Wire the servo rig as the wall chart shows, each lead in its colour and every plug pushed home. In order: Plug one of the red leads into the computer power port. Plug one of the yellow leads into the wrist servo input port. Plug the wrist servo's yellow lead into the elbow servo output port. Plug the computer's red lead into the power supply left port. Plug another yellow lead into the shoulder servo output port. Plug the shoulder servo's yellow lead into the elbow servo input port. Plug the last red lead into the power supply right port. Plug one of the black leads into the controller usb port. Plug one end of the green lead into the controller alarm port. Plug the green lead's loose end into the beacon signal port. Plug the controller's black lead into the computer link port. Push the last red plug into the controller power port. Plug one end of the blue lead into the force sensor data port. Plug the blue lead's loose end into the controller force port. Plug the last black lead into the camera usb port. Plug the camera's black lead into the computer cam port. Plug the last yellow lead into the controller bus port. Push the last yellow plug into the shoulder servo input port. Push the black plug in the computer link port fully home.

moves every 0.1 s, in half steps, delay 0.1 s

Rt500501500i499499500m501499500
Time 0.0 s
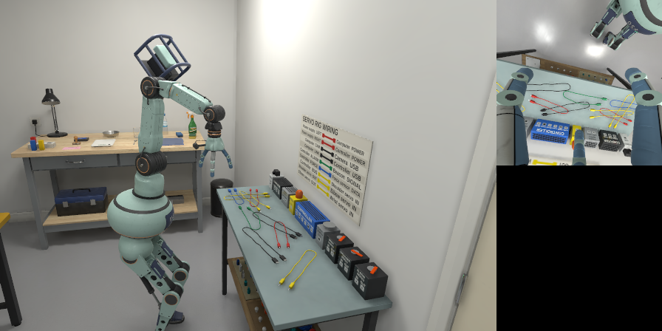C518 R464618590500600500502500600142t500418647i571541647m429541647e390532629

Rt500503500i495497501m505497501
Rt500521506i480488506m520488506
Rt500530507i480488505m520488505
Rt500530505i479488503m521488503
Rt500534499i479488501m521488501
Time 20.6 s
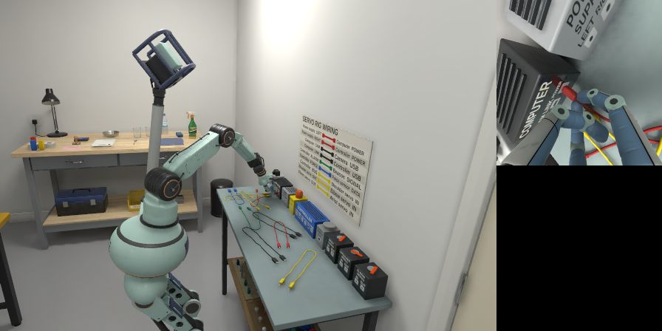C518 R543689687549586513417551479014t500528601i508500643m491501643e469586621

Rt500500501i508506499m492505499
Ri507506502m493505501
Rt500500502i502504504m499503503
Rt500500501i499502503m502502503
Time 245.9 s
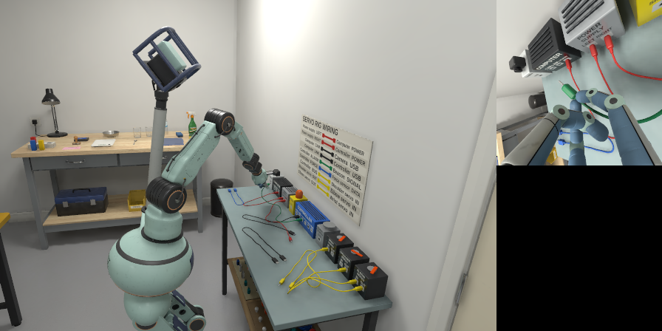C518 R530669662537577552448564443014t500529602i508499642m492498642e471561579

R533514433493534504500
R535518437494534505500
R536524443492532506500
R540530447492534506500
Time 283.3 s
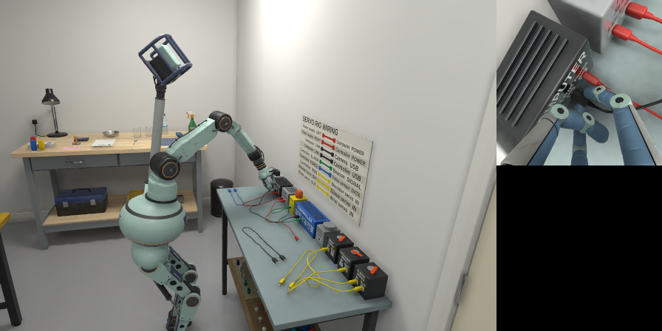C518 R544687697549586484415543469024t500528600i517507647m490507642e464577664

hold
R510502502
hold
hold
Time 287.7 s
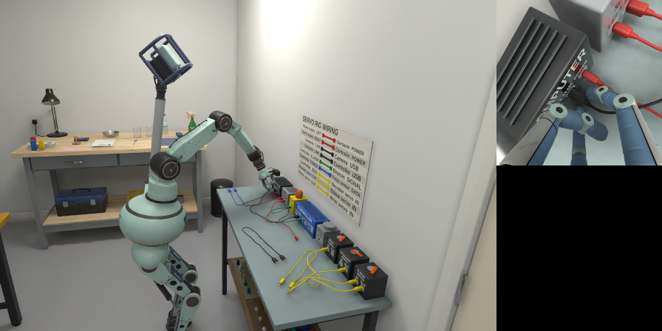C518 R543688698550585484415543469031t500528602i518510647m481510646e464576664

R473456453501518502500
R481468417501528502500
R493478400501534502500m501500501
R499484399503536501500
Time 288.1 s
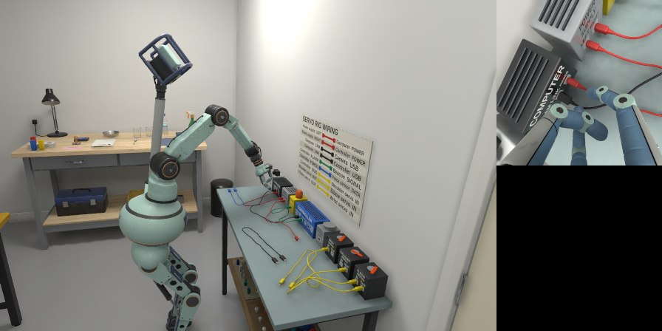C518 R538679687547586479412544480031t500528602i518511647m481510646e460567659

R505488398502538499500
R513492400501538497500
R519496402501536497500
R522498405501536497500
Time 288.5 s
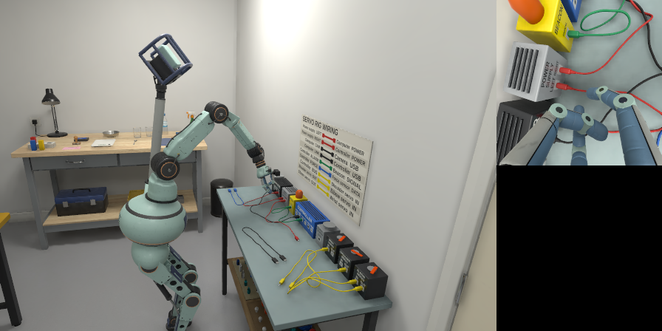C518 R539676665541586468411545506031t500528602i518511647m482510647e461563650

R526500403502536495500
R526500407501536493500
R528500406501536493500
R526500407501536493500
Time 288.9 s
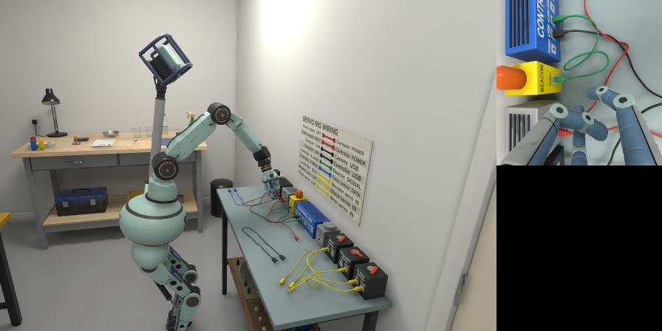C518 R544676643534585459418548531031t500528602i518511647m482510647e465563643

R525500406502536490500
R526502407501536488500
R527502409501536488500
R529504408501536488500
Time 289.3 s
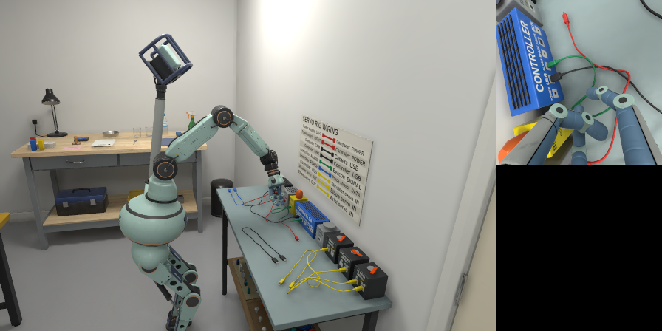C518 R549676622527584452433552553031t500528602i518511647m482510647e470566635

R528512411501534488500
R528518411501534488500
R530524414501534488500
R530530419501532488500
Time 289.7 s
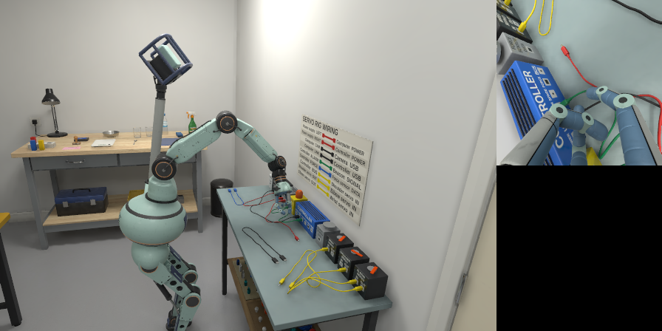C518 R555678602520582447454556569031t500528602i518511647m482510647e476572628

R527534427499530489500
R525534440499526489500
R519530454500520491500
R513522468501514493500
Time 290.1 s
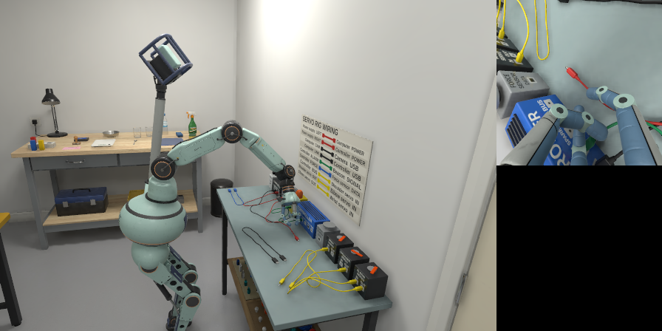C518 R561685586514581443475559577031t500528603i518511647m482510647e483582621

R507512483
hold
R500500500499500498500
hold
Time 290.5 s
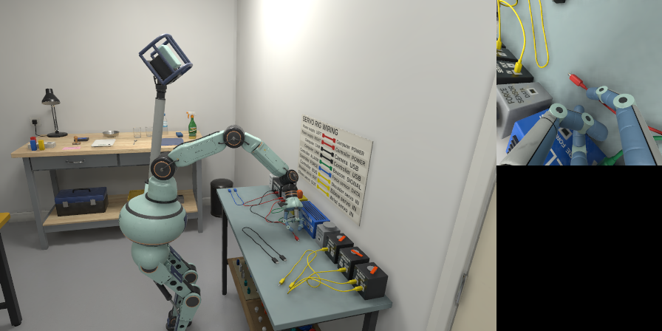C518 R563689581513581442482559579031t500528602i518511647m482510647e485586619

hold
Ri497498500m503499500
hold
hold
hold
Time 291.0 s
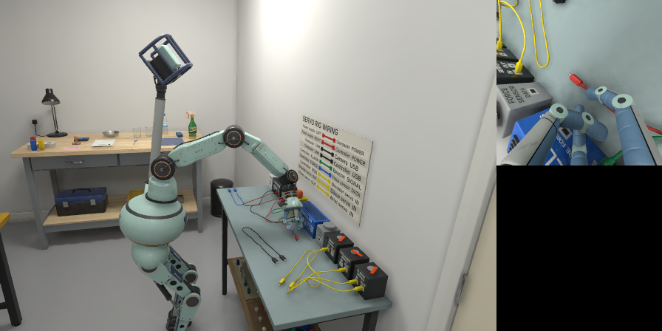C518 R563688581513580442483559579028t500528602i516509647m484509647e485586619

hold
hold
hold
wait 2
R496500479498498501500
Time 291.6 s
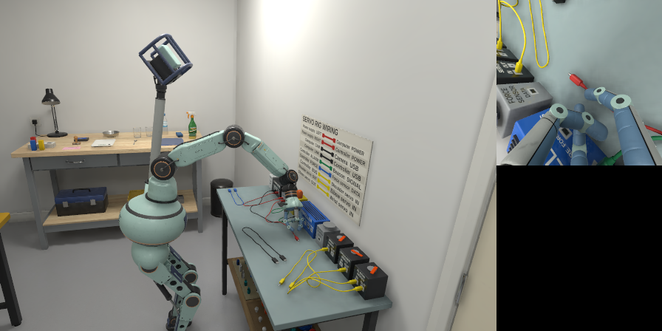C518 R563688581513580442483559579026t500528602i515509647m485509647e485586619

R494504463
R496514466499498498500
R497522481
R499522494
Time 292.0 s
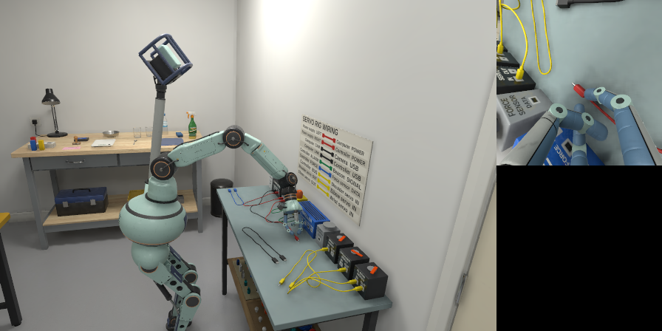C518 R562691575514580442482560578026t500528602i515509647m485509647e485586616

R500516500
R500510500
hold
hold
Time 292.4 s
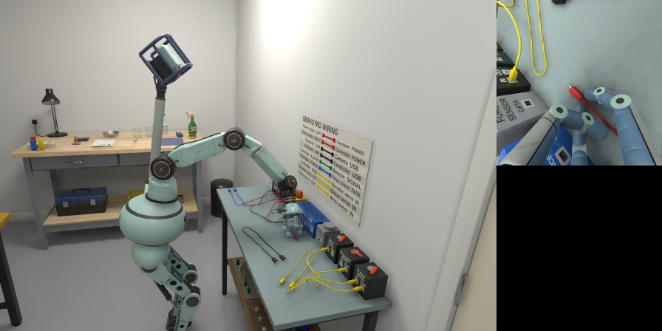C518 R562694575514580441482560578026t500528602i515508647m485509647e486588616

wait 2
R500502500
R500504500
R500504500
R500506500i499501500
Ri499502500
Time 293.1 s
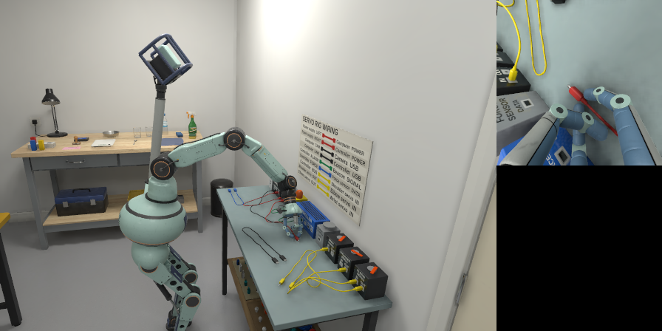C518 R562694575514580441482560578025t500528602i515508646m485508646e486588616

Ri499504500m500502500
Ri499506501m500504501
Ri500507501m500505501
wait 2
Ri491495499m509495499
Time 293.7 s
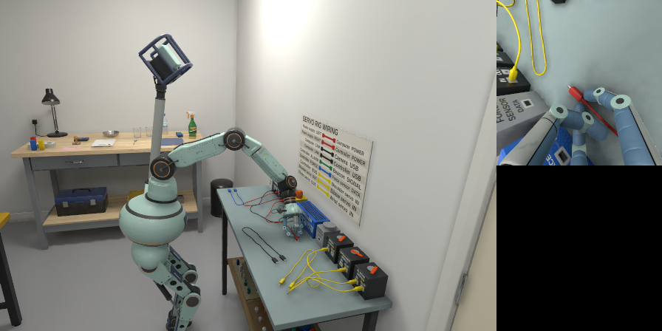C518 R562694575515580441482560578025t500528602i514509646m485508646e486588616

Ri483490490m516491491
Ri486491490
Ri490495492m511495493
Ri491500496m509500496
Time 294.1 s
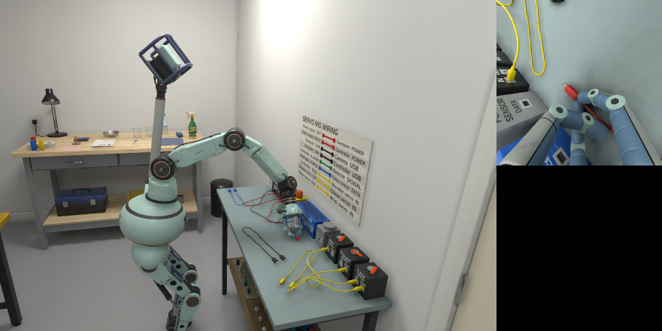C518 R562695575514580441482560578014t500528603i508501642m491501643e486589616

hold
hold
hold
hold
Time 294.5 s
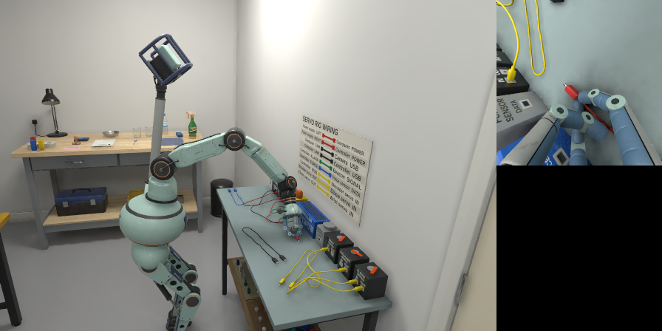C518 R562695575514580441482560578014t500528602i508502643m492502643e486589616

Ri484493488m516494489
Rt500500498i483493488m517493488
hold
Ri484498490m516498490
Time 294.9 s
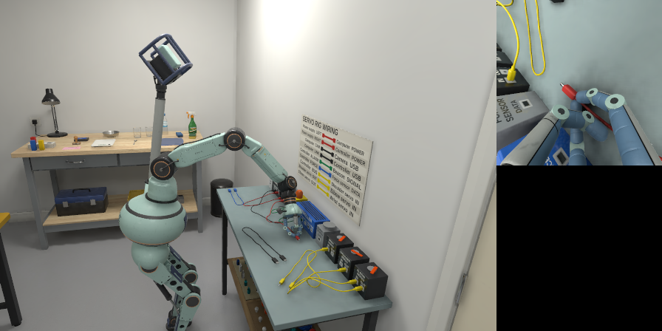C518 R561695575514580441482560578014t500528601i508498641m492498642e486589616

Ri484499491m516499491
hold
Rt500500501
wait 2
R497476504498492501500
R493454508498482501500
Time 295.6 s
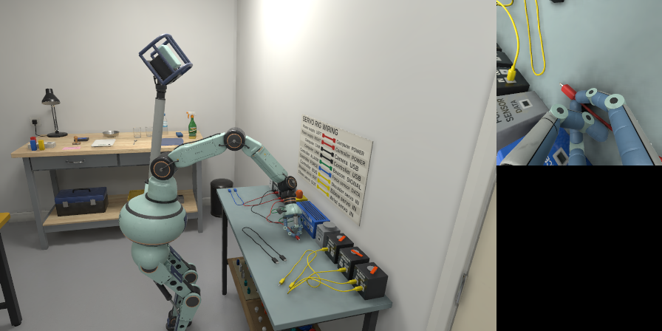C518 R561695575514580441482560578014t500528601i508498641m492498642e486589616

R490448512498474501500
R488456515498468501500
R488462520497464504500
R487466523497464504500
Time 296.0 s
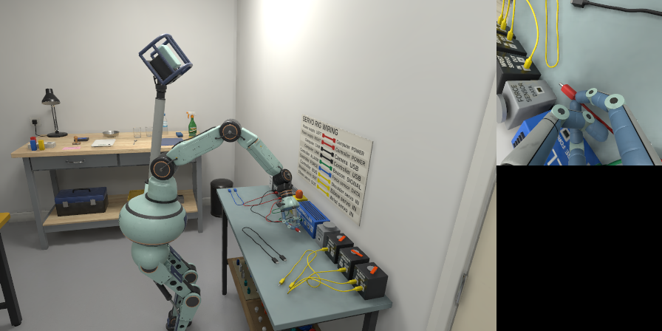C518 R560684577525579444467561572014t500528601i508498641m492498642e480577617

R484472526499464503500
R484478531502464504500
R485484535500464504500
R483490536500466504500
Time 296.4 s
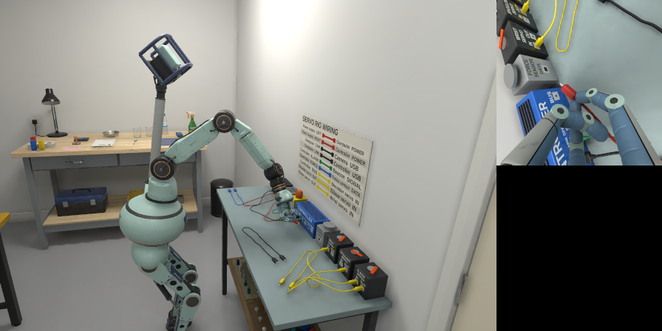C518 R557678584538579452447561559014t500528601i508498641m492498642e473566618

R482496539502466504500
R481498542503464505500
R483500545503464505500
R485500544503464505500
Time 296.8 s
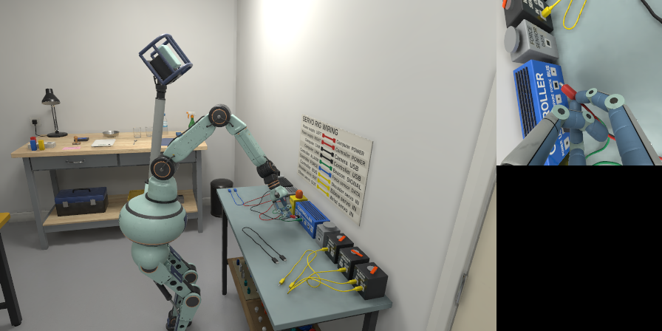C518 R554677593546581464431558543014t500528602i508498641m492498642e467560619

R486502543503464505500
R489502544505464504500
R491504543505464504500
R497506542504464503500
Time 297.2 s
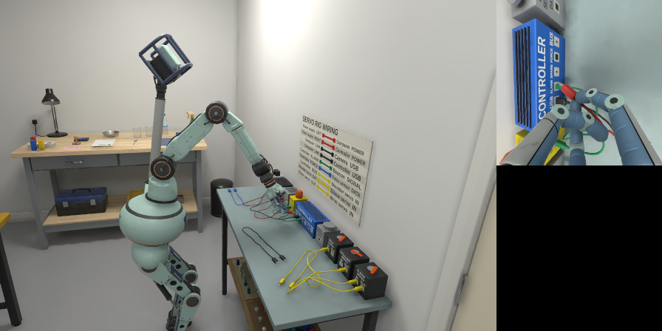C518 R551677603551583479420555523014t500528601i508498641m492498642e464557619

R503508541504464503500
R506510537505464502500
R509514529505464504500
R508518523505466504500
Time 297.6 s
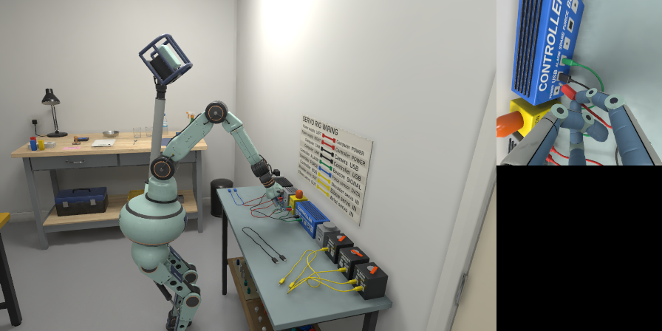C518 R551679613553585496415553502014t500528602i508498641m492498642e464557619

R506520515503470505500
R506518511503474505500
R503518505502480504500
R503512501501484502500
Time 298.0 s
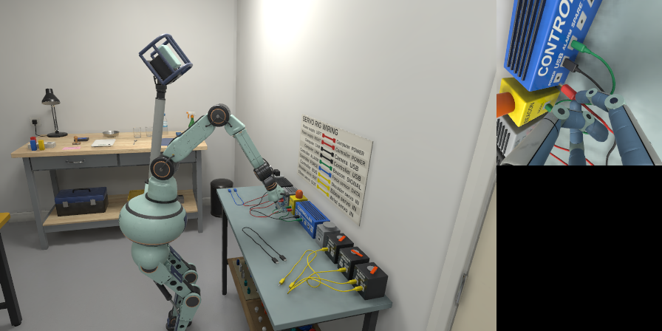C518 R552683617549587510415550483014t500528601i508498641m492498642e468561616

R500508500
R500502500503498501500
hold
hold
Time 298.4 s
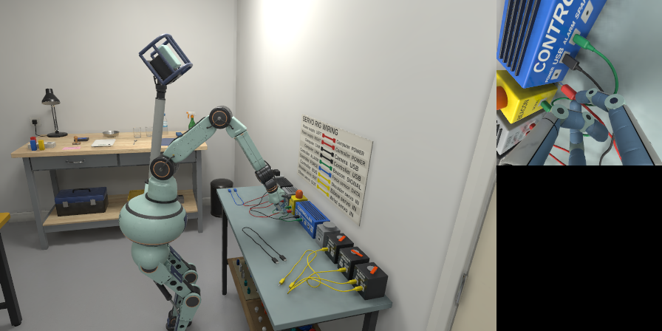C518 R553685618547587514416549477014t500528601i508498641m492498642e469562615

R513514504497502499500
R527528508496504497500
R525522509
R516506505499502498500
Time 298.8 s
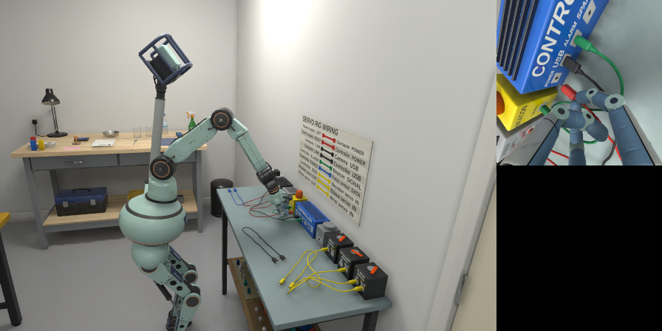C518 R556688618548587513416550478014t500528602i507498641m492498642e472566616

R508500503
R507498501
R507500501
R508500503
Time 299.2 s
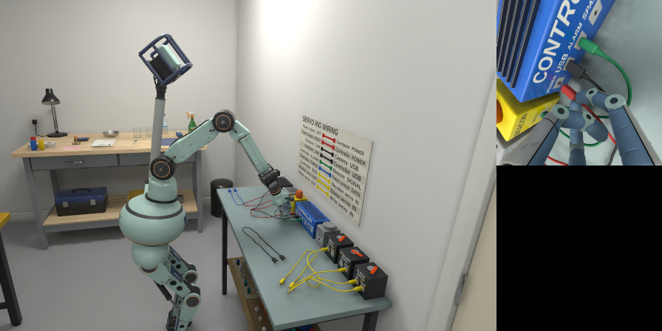C518 R558689619549587512416550478014t500528601i507499641m492498642e473567617

R508500503
R508498503
hold
R505500502
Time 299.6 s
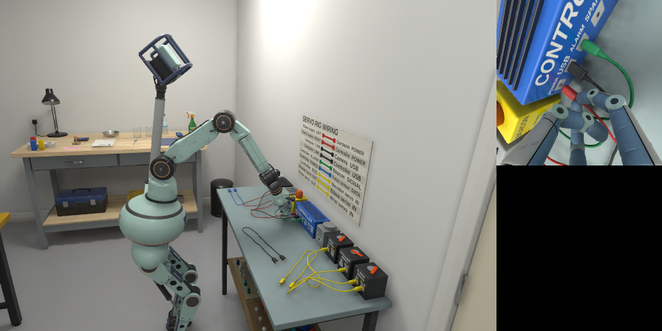C518 R559689619549587512416550478013t500528602i507500642m492500642e474568617

hold
hold
R505500502
R510498502
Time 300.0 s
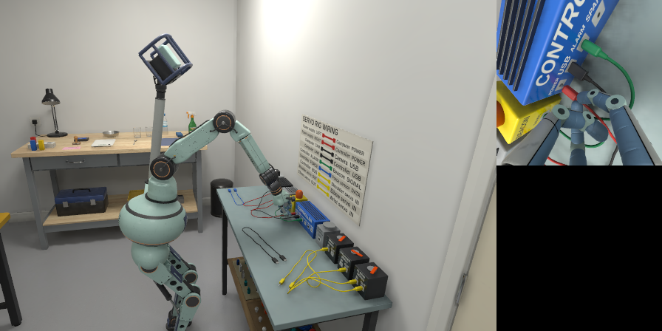C518 R559689619549587512416550478013t500528601i507501642m492501642e474568617

R512498501
R513496502
R512494505
R511496508
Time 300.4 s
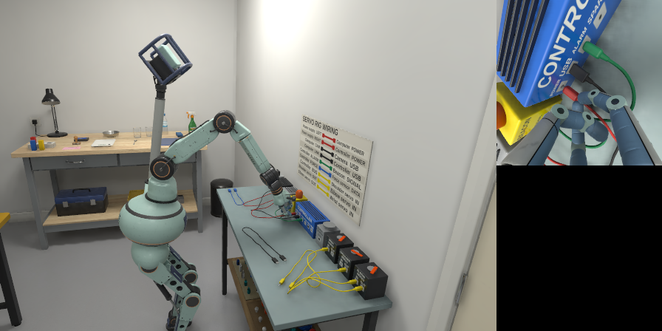C518 R560689619548587512416550478014t500528601i507503642m492503643e474568617

R511502508
R512504505t500500501
R512504501t500500499
R512502498i484492489
